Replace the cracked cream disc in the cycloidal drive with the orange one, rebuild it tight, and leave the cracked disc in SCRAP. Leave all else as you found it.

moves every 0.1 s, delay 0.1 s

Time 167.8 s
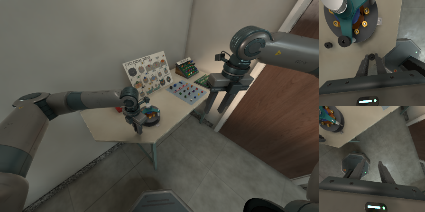C545 R560587331500600500600500507050e640534308 L470637338500600500582500443023e386571322

L520449518500443500500
L528449527500438500500
L535454533500436500500
L540463537500435499500
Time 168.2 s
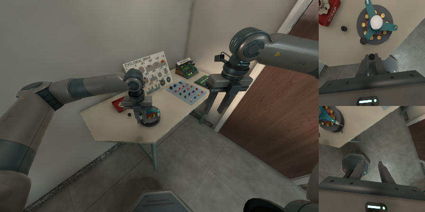C545 R560587331500600500600500507050e640534308 L477620345500600500600500508023e393563327

L543471540501435499500
L542484540501435500500
L539494538501436500500e545492513
L529508528501442500500e533502508
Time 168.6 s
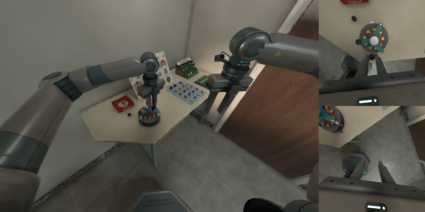C545 R560587331500600500600500507050e640534308 L492611359500600499563501578023e410556334

L518516519502451499500
L508518509502469499500
L502513503501485500500
hold
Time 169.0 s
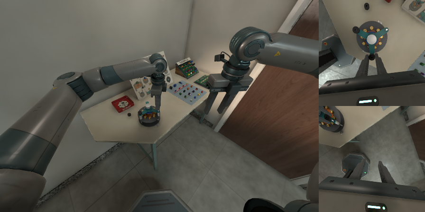C545 R560587331500600500600500507050e640534308 L499616366500600500514500599023e419558336

hold
hold
hold
L499500499501500499500
hold
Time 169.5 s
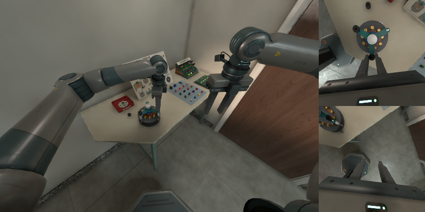C545 R560587331500600500600500507050e640534308 L499617366500600500513500599023e420559336

L499499499
L499499499500500500500
L499501499
L500503499
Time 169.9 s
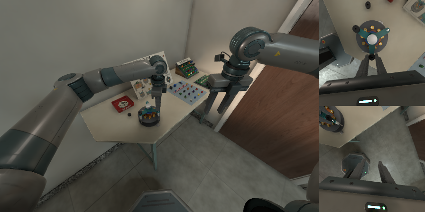C545 R560587331500600500600500507050e640534308 L499617366500600500513500599023e419559336

L500505499
L499505499
L499506499
L499505499
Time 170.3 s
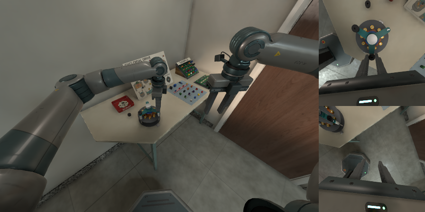C545 R560587331500600500600500507050e640534308 L499619366500600500513500599023e420560336

L499504498
L499503498
hold
L499500499
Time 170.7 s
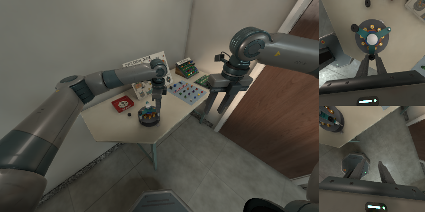C545 R560587331500600500600500507050e640534308 L499620366500600500513500599023e420561336

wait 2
L499500499500524500500
L499500499500547500500
L498500499500564500500e499496500
L498500499500568500500
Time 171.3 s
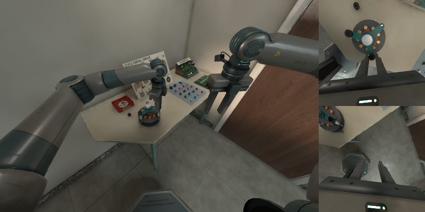C545 R560587331500600500600500507050e640534308 L499620366500600500545500589023e420561336

L498500499500570500500
L498500499501570500500
L498500500501570500500e502496501
L498500500501569500500
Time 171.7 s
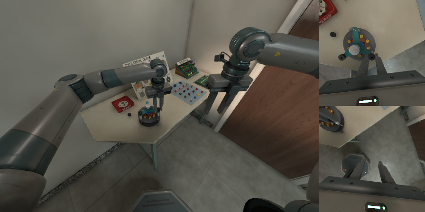C545 R560587331500600500600500507050e640534308 L499620366500600500597500525023e419560336

L498500500501569500500
L499500500501569500500
L499500500501569500500e500497500
L499500500501569500500
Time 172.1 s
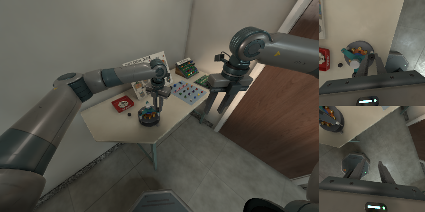C545 R560587331500600500600500507050e640534308 L499620366500600500582500443023e419559336

L499500501501569500500
L499500501501569500500
L499500500501569500500e502496501
L500500500501569500500
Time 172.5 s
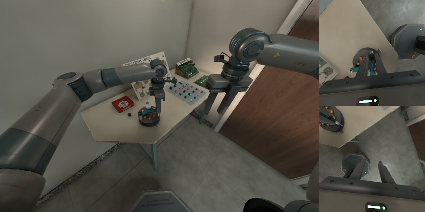C545 R560588331500600500600500507050e640534308 L499621366500600500512500401023e419558336

L500500500501569500500
L500500500501570500500
L500500500501570500500e501499500
L500500500501570499500
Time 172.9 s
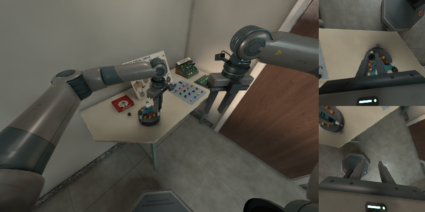C545 R560586331500600500600500507050e640533308 L499620366500600500433500426023e419556336

L500500500501569499500
L500500499500569499500
L500500499500569499500e500499500
L500500499500569499500
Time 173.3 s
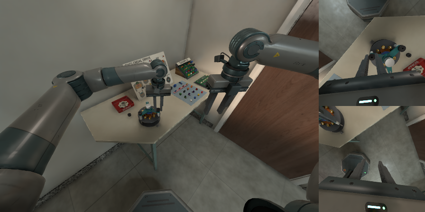C545 R560588331500600500600500507050e640534308 L499621366500600500400500502023e419556336

L500500499500566499500
L499500499500531499500
L499500499500485499510e499500500
L499500499500449499509
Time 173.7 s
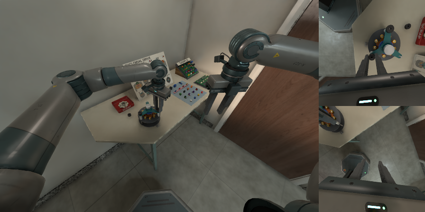C545 R560588331500600500600500507050e640534308 L499621366500600500419500559023e419556336

L499500499500434499500
L499499498500431500500
L499499498500431500500
L500499499500431500500e501500500
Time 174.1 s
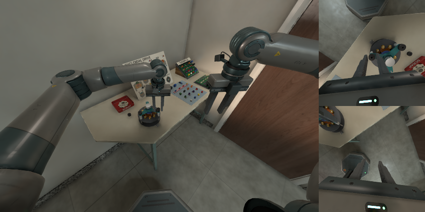C545 R560587331500600500600500507050e640534308 L499621366500600500401500485032e419556336

L499499499500431500500
L499499499500430500500
L499499499500430500500
L499499499500431500500
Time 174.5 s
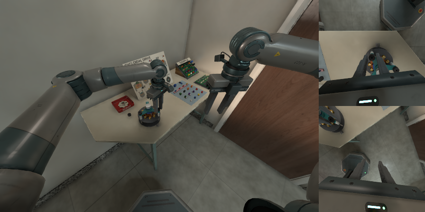C545 R560587331500600500600500507050e640534308 L499621366500600500446500416032e419556336

L499499499500431500500e501503500
L499499499500431500500
L499499499500431500500
L499499499500431500500
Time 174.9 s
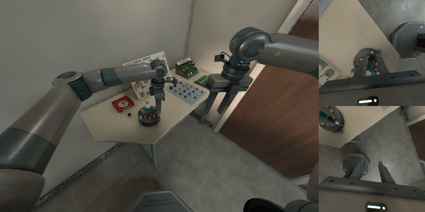C545 R560587331500600500600500507050e640534308 L499621366500600500528500404032e419557336

L500499499500431500500e501501500
L500499499500431499500
L499499499500431500500
L499499498500431500500
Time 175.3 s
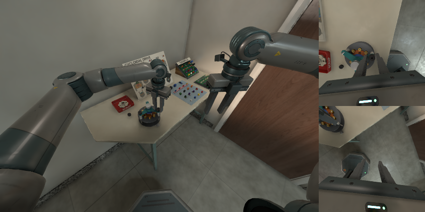C545 R560587331500600500600500507050e640534308 L499621366500600500591500458032e419558336

L499499499500431500500
L499499499500431500500e502505500
L499499499500431499500
L499499499500430499500e501504500
